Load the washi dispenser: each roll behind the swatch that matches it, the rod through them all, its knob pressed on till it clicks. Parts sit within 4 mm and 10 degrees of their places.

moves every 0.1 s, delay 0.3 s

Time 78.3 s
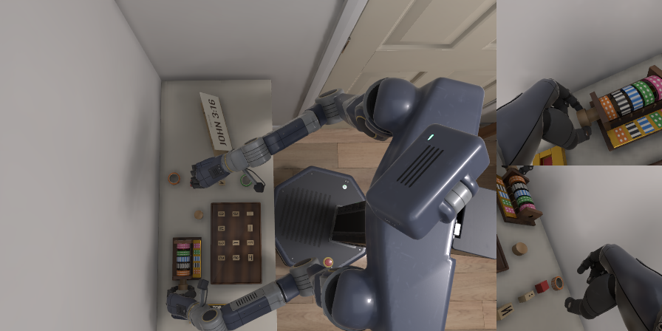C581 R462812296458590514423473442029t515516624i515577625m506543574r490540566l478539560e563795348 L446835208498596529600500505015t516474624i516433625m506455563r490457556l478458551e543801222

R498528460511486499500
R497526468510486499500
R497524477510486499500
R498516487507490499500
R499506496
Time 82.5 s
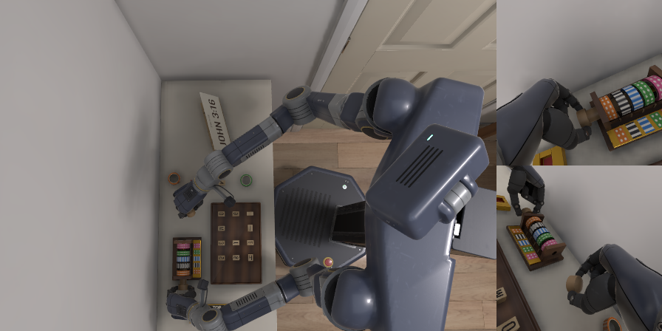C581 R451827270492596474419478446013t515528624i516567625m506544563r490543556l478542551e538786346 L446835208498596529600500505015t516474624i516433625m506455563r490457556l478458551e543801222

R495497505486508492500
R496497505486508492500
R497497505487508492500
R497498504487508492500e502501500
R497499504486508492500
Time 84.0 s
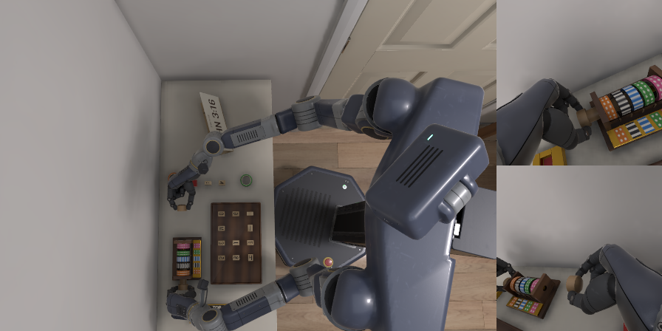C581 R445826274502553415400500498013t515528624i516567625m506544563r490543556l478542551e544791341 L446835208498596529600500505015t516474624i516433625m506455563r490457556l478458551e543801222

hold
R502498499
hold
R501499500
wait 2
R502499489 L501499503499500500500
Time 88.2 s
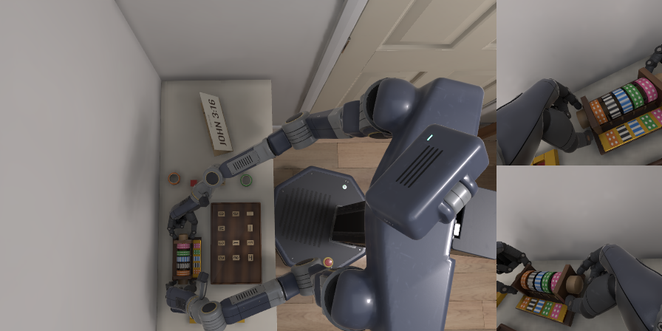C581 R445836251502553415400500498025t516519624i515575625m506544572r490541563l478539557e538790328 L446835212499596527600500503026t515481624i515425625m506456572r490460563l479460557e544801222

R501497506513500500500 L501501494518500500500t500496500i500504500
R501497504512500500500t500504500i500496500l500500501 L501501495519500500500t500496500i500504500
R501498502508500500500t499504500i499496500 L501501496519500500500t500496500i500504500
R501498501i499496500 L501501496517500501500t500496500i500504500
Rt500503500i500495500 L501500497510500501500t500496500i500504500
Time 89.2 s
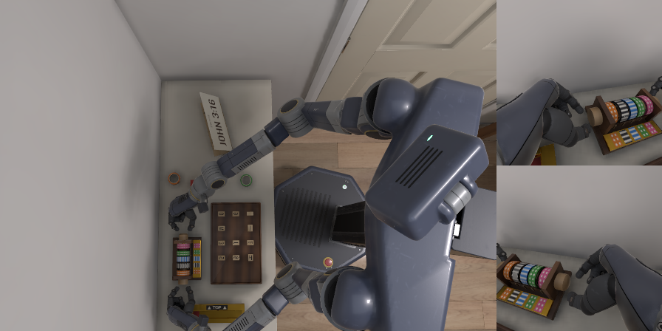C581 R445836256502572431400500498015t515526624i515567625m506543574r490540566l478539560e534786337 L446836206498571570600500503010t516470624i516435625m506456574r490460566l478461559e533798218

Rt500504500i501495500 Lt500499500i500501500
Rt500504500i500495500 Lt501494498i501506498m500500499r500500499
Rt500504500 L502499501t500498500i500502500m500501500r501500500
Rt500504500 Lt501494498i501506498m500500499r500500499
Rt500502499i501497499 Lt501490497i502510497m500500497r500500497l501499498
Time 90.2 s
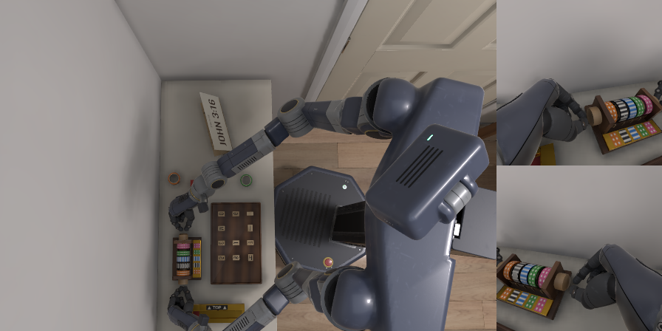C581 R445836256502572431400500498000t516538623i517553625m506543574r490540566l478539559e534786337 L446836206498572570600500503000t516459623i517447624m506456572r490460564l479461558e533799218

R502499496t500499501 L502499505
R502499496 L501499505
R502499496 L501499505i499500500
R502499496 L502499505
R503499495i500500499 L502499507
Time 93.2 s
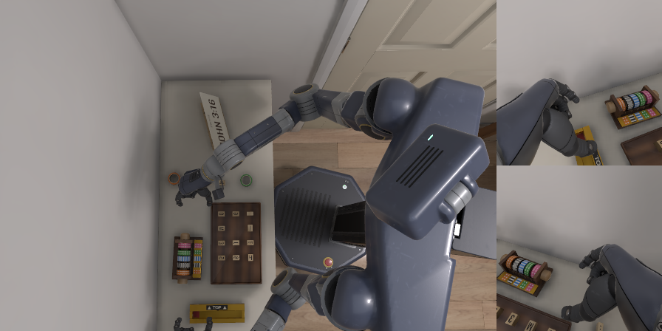C581 R457808275501587450400500498049t515503625i515590626m506543574r490540566l479539560e542787349 L459808189499587550600500503049t515497624i515410626m506457575r490460566l479461560e530797214

hold
hold
hold
hold
hold
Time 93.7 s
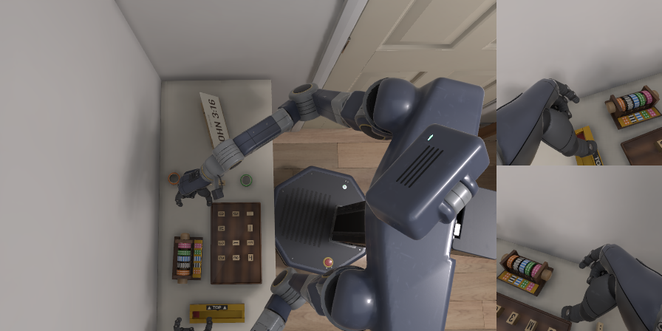C581 R457808275501587450400500498049t515503625i515590626m506543574r490540566l479539560e542787349 L459808189499586550600500503049t515497624i515410626m506457575r490460566l479461560e530797214

hold
hold
hold
hold
hold
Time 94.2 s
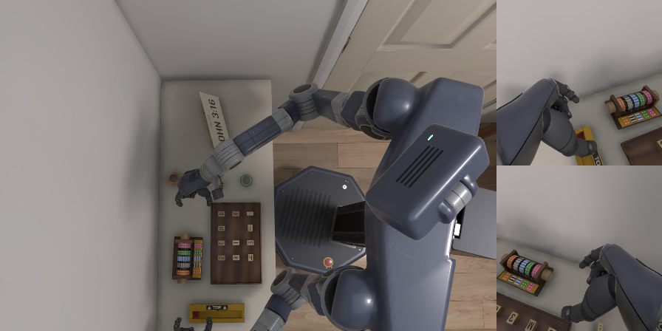C581 R457808275501587450400500498049t515503625i515590626m506543574r490540566l479539560e542787349 L459808189499586550600500503049t515497624i515410626m506457575r490460566l479461560e530797214

done
